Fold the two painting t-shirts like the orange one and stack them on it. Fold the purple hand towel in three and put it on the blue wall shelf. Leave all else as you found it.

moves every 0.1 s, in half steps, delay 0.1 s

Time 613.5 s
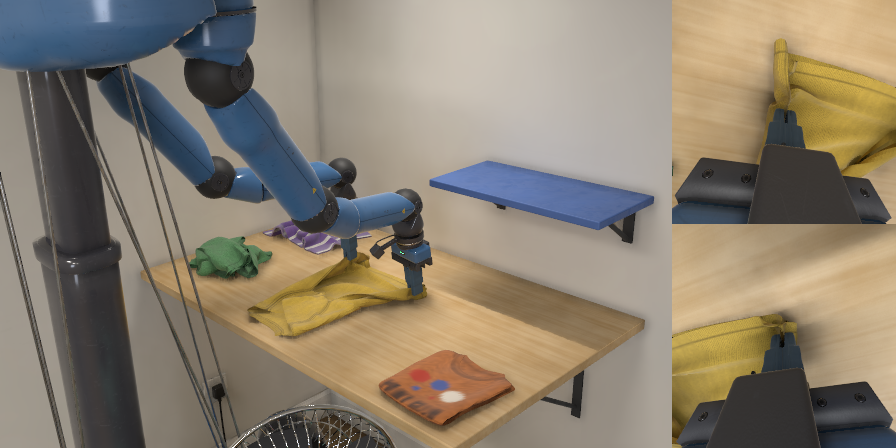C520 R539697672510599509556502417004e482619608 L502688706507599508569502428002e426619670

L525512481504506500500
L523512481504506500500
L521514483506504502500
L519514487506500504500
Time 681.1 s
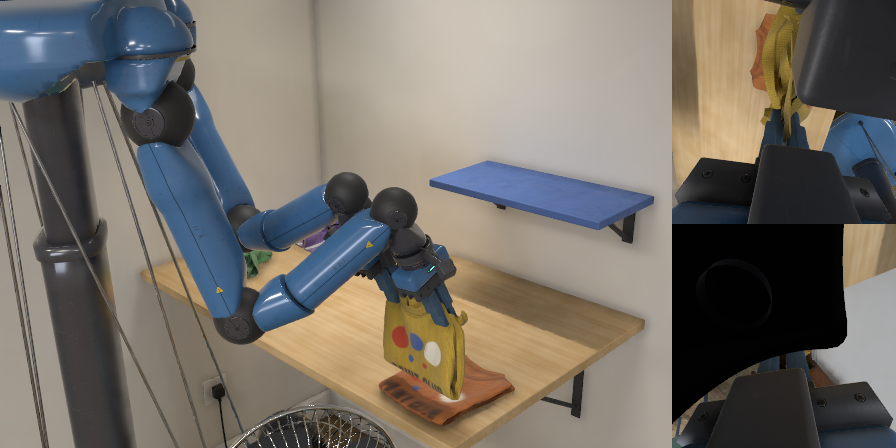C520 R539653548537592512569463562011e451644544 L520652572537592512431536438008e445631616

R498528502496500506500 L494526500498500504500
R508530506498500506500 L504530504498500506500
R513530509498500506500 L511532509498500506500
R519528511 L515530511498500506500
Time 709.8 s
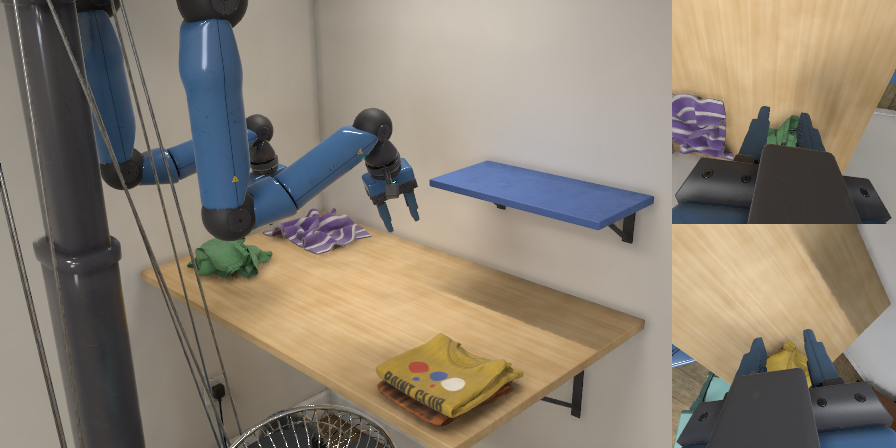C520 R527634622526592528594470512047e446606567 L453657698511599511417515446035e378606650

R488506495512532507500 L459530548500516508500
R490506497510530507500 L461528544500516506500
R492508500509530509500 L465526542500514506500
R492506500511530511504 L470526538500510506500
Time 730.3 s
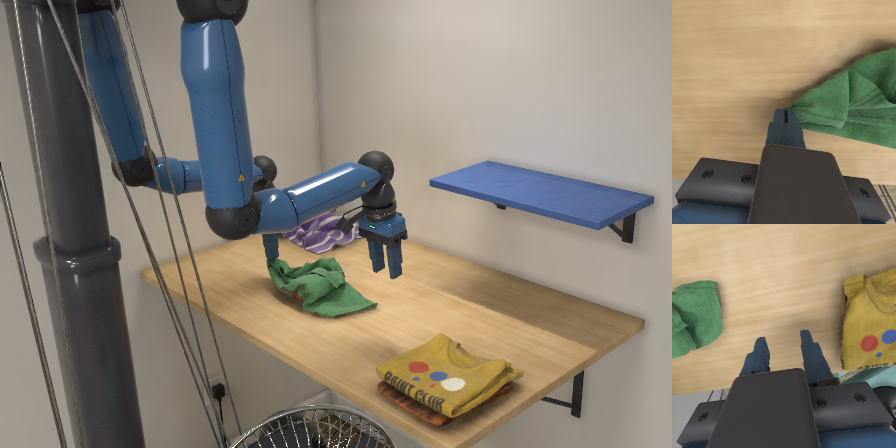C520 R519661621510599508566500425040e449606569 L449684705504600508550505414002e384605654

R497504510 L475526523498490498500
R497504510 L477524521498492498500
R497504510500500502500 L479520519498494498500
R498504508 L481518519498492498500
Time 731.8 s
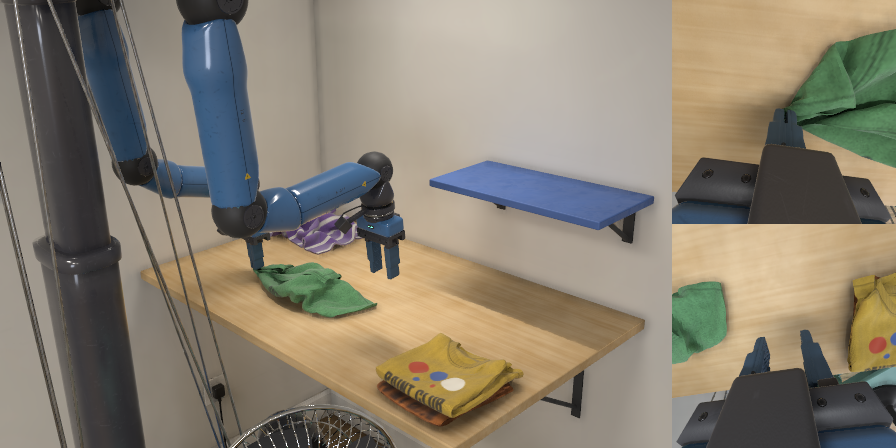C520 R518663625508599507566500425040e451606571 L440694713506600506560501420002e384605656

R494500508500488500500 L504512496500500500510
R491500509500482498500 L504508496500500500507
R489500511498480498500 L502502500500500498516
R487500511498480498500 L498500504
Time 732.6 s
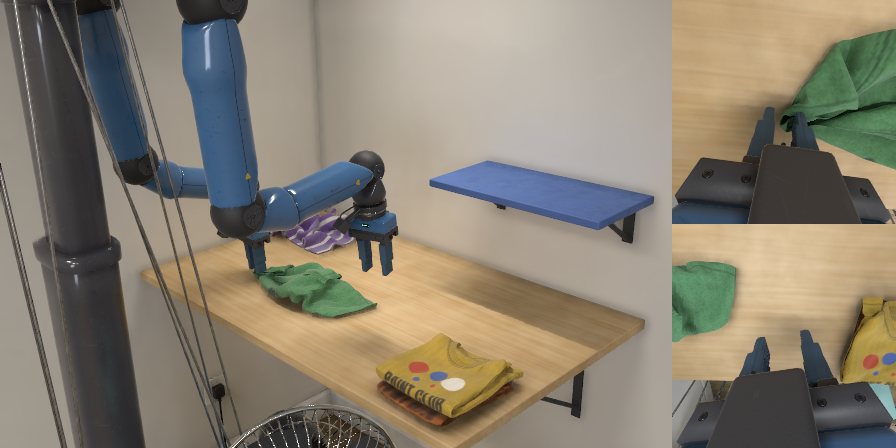C520 R513663630508599507585497447040e451606570 L440695713507600506559501420024e385605657

R483502521498470498500 L498480502500496500500
R481502523498468496500 L502474500500494500500
R479502523498468498500 L502472500500492500500
R479502523498466498500 L502470498498492500500
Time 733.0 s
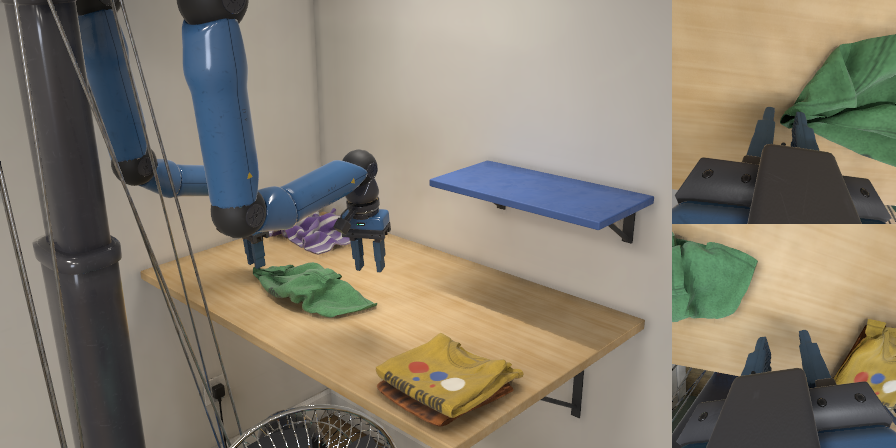C520 R510664635508599508595495468037e451606571 L440691714507600506562501422024e383605656

R478504525498464498500 L504470498498492500503
R478504527498464498500 L506474498500490500500
R476504527498464498500 L508476498500488500500
R476504527500464496500 L512478497498488498500
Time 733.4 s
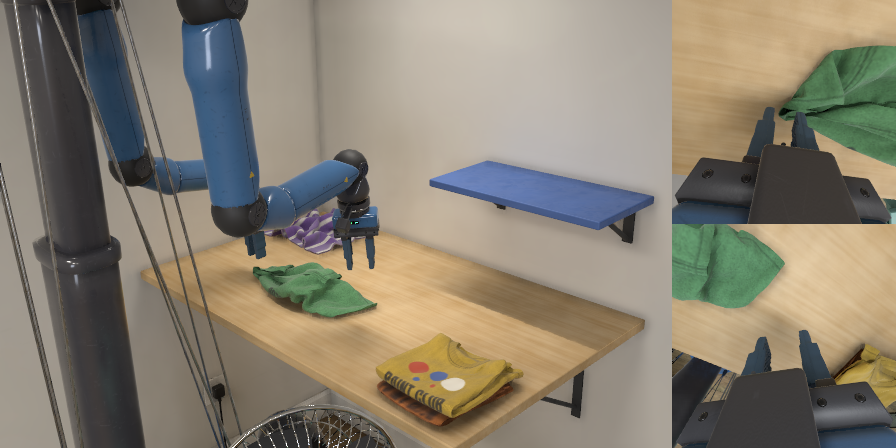C520 R505664640508599508600493495037e451606572 L441685714506600506568500427024e383606655

R476504529500464496497 L514478493498486498500
R474504528498464498500 L519480491500484500500
R476506529498464498500 L521482491500484500500
R476508529498466498500 L525484491498486498500
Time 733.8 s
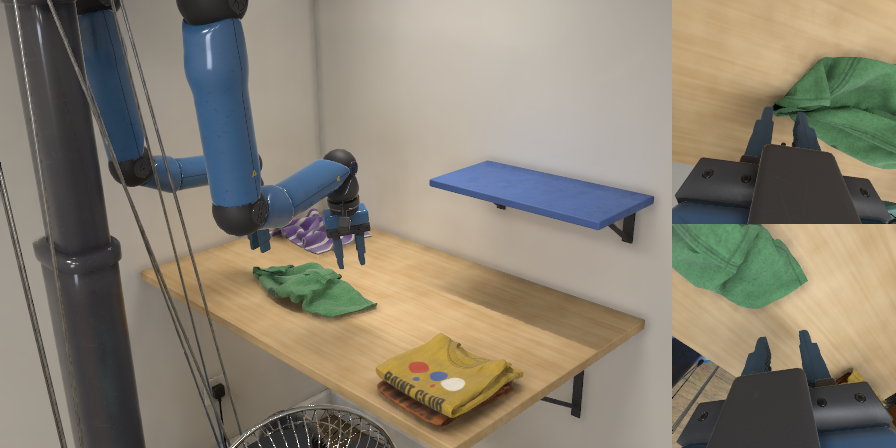C520 R499666646508599509597490523037e452606574 L444680712506600506576499435027e383605655

R474510528498466496500 L523488489498484498500
R474512528498466496496 L521492489498484500500
R476514529498466498500 L519496489498486500500
R476514529500468498500 L519500491498486498500
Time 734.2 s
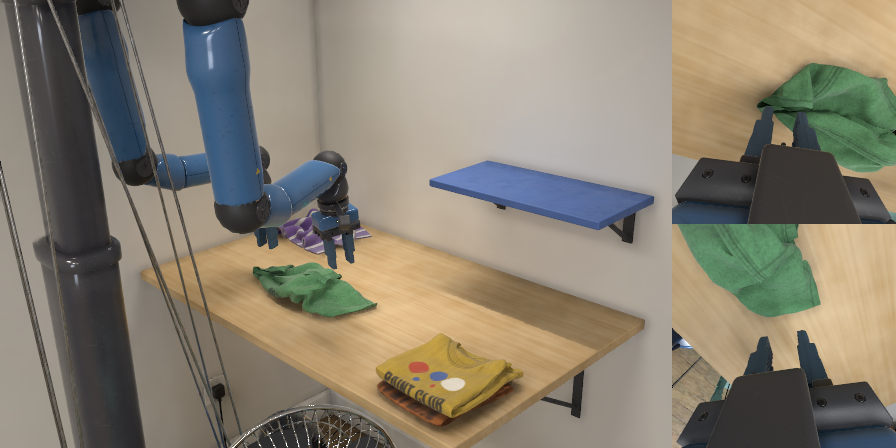C520 R494668652508599510589488545033e452606575 L449678710507600506582498443027e385605656

R476516529500470498500 L519500491500486498500
R476516529498470496500 L516502493500486500500
R478516527498472496500 L514504493498486500500
R478514525500474498497 L514504493498486498500
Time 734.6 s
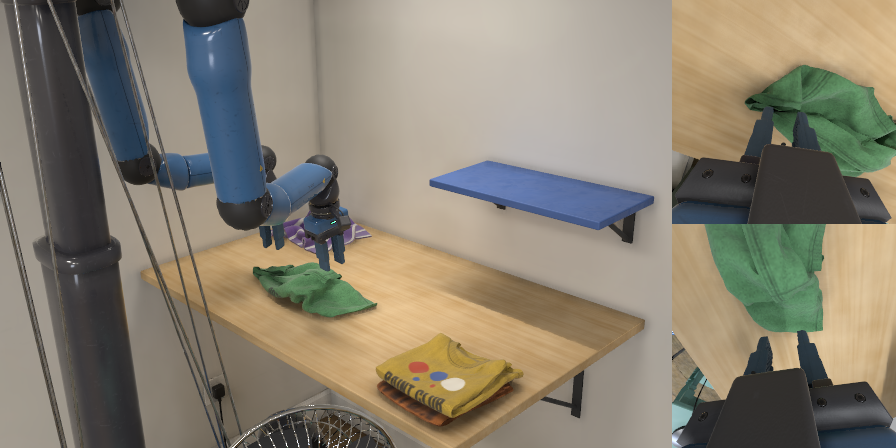C520 R488672659508599511573487567033e453605580 L453678708506600506588497453027e387605657

R481514523500476498500 L512506495500488498500
R483514521498478498500 L510506495500490500500
R485512519500480498500 L510506495498492500500
R485510517500484500500 L510506497498492500500
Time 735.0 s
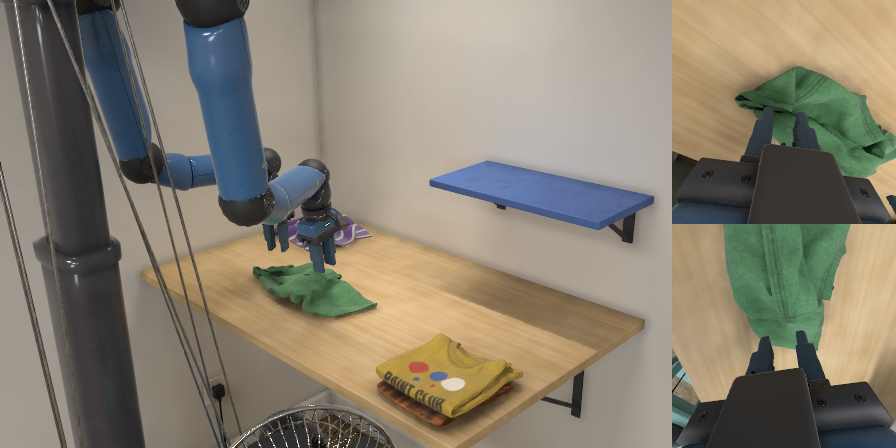C520 R484675664508599511560486579030e453605583 L456680707506600506592496461027e389605658

R489508513500488500500 L506506496500494500500
R494504508500492500500 L502504498500496500500
hold
hold
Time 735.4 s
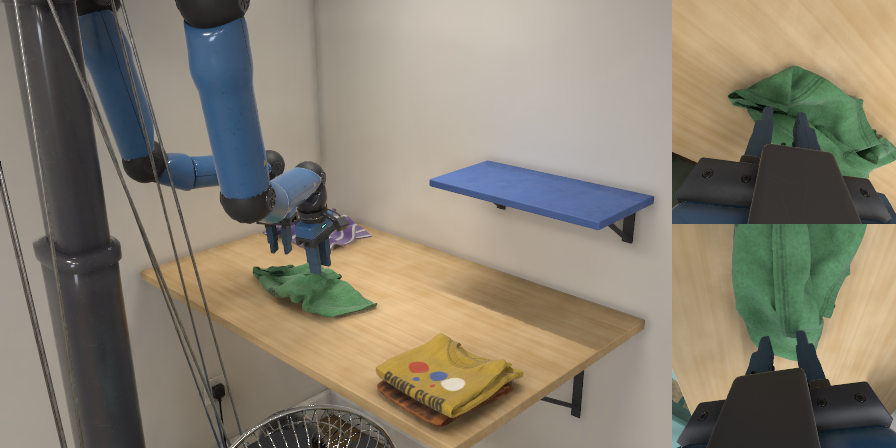C520 R482677666507599512553486584030e454604585 L457681706506600506594496465027e389605658

hold
hold
R502504502498500502500 L500510500
R504508506494500504500 L500520500500502502503
R506514506492500504500 L500528502500502506500
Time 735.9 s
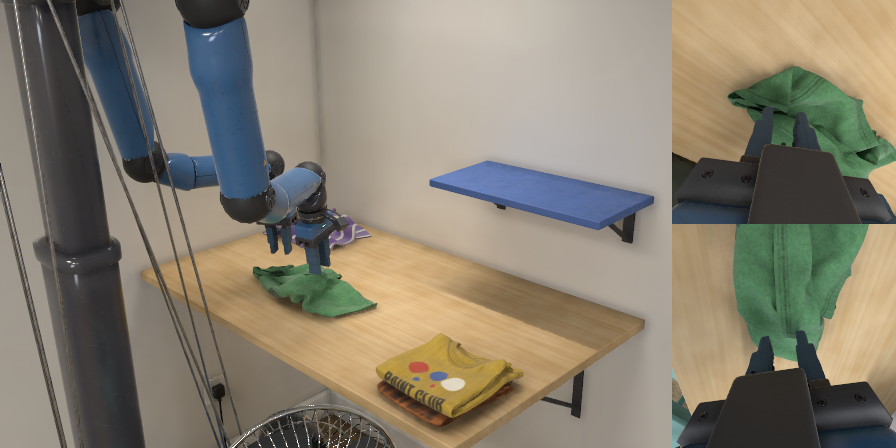C520 R482677666506599510553488584030e454604587 L457682706506600506594496465027e390604658

R506520506492500506503 L502532502500502506500
R502526502492500506500 L502534502500502504500
R502526500494500504500 L500534500
R500524500496500502500 L498528498
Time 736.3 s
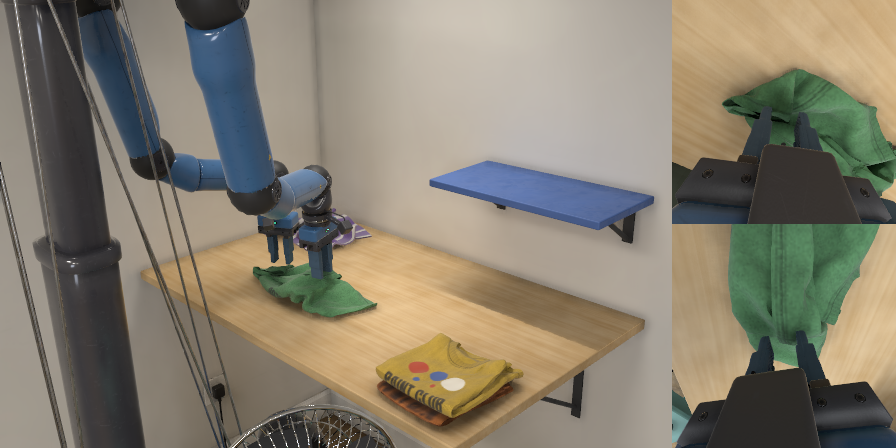C520 R483682667503600504554495584033e457602593 L457690707502600505593500464030e394603661

R500520500 L498522498
R498510500 L500512500500500500500
R500502498 L500502500500500500497
L500500500500500500496
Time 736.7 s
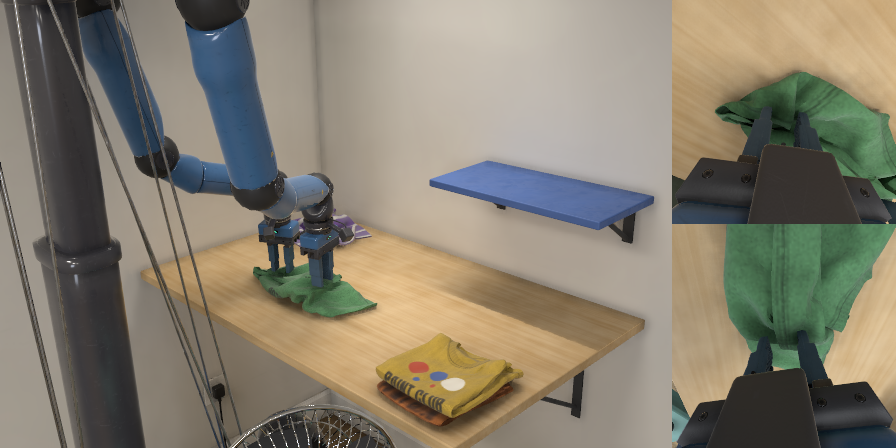C520 R483686668502600503554497584033e457602594 L457694707502600505593500464030e395603662

R500500500 L500500500500500500509
hold
hold
hold
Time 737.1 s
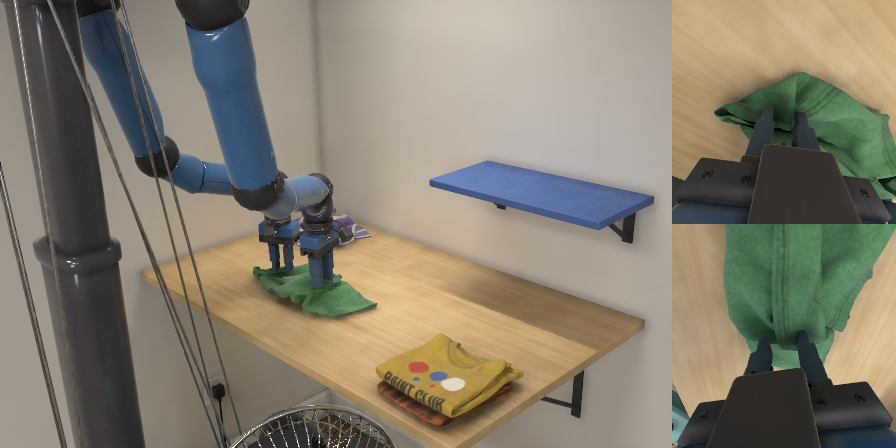C520 R483686667502600503554497584033e457602594 L457694707502600505593500464027e395603662

hold
hold
hold
R500500500504500498500
R500502500508500494500
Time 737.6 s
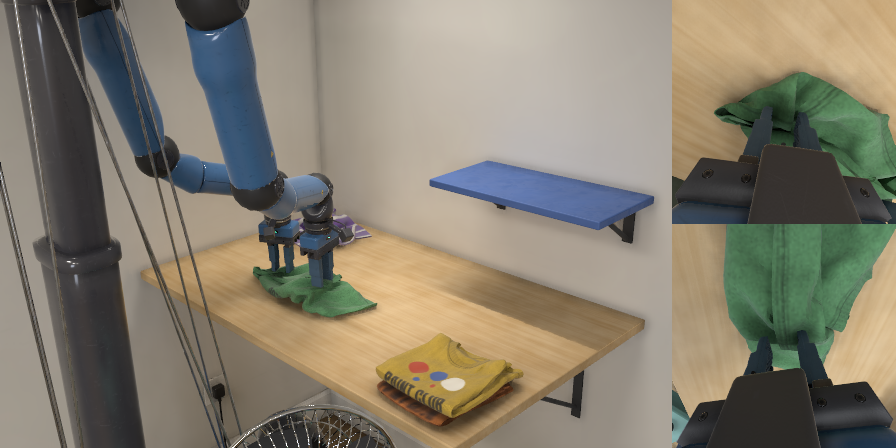C520 R483686668503600504554495584033e457602594 L457694707502600505593500464029e395603662

R500506500512500493500
R500506498515500491500
R500504498513500491497
R498504500510500495500
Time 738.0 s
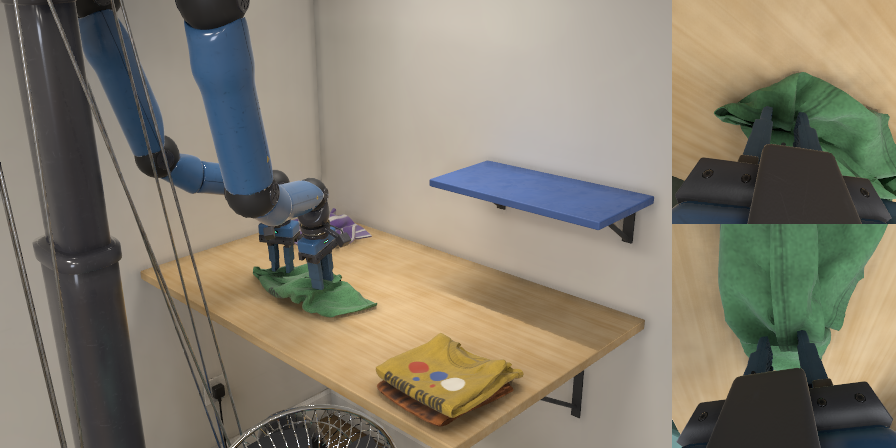C520 R483687667509599513553484583033e455604588 L457694707502600505593500464029e395603662

R498502500506500496500
R500500500502500498509
hold
hold
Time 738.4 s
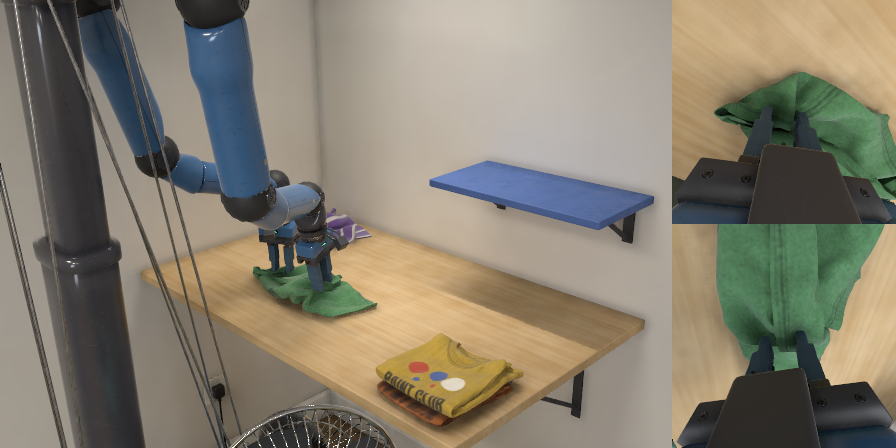C520 R483687668510598516553481583030e454604586 L457694707502600505593500464029e395603662

hold
hold
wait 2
R500500500500500500493 L500500500500500500494
L498500500
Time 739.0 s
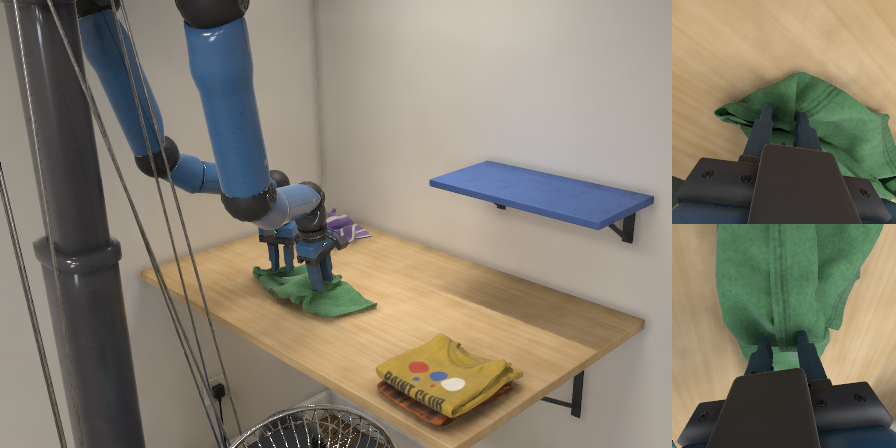C520 R483687667510598516553481583032e454604586 L457694707502600505593500464029e395603662

hold
hold
hold
hold
R500500500500500500495 L500498500500500500496
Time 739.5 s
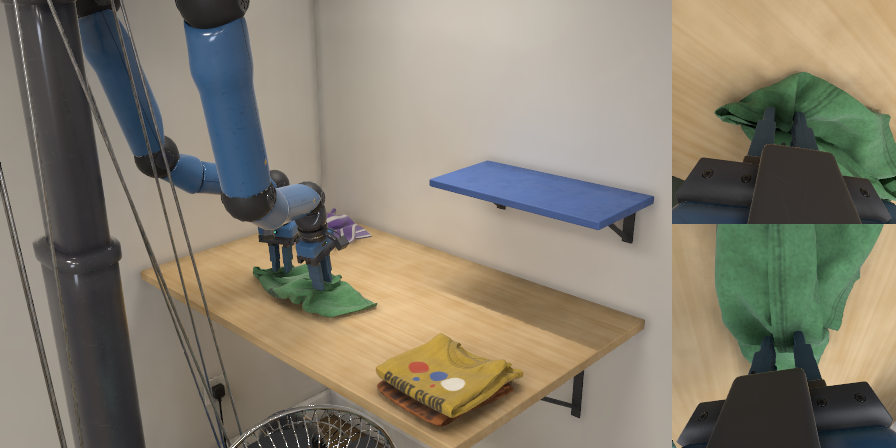C520 R483687668510598516553481583025e454604586 L457694707502600505593500464023e395603662

R500500502
R502500502500500500495 L498500500500500500494
L496500502
hold
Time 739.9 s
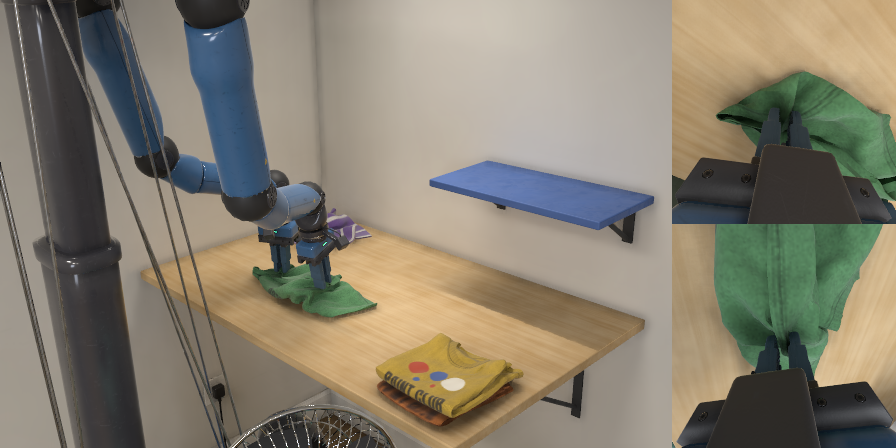C520 R484687668510598516553481583015e454604586 L456694707502600505593500464013e395603662

hold
R500498500500500500495 L500500500500500500496
hold
R500500502500500500497 L498500500500500500497
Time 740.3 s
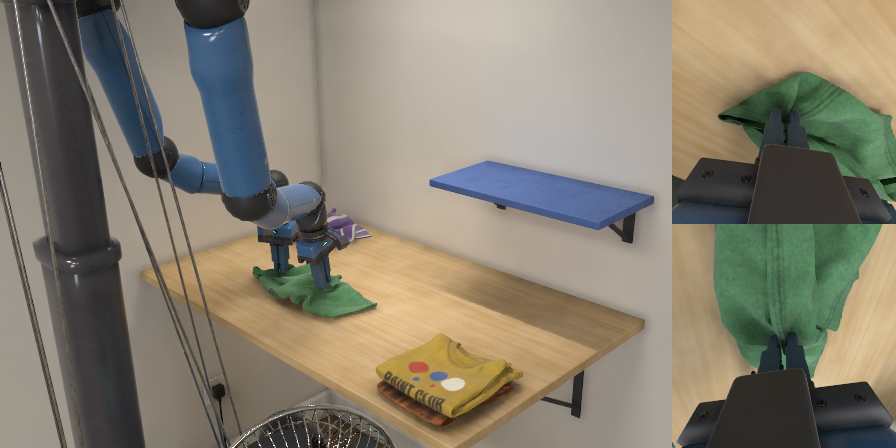C520 R484687668510598516553481583010e454604586 L456694707502600505593500464009e395603662

hold
L498500500500500500505
hold
R500500500500500500495 L498498500500500500495
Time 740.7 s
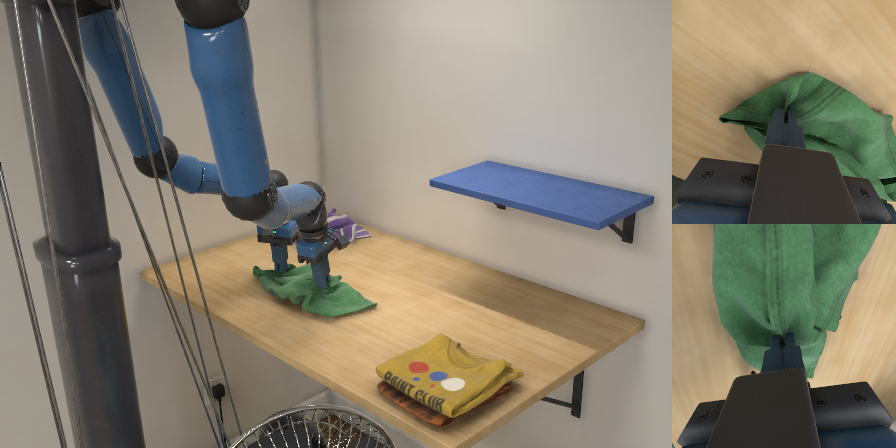C520 R484687668510598516553481583005e454604587 L456694707502600505593500463006e395603662

L498498502
R502498502
hold
R500500500
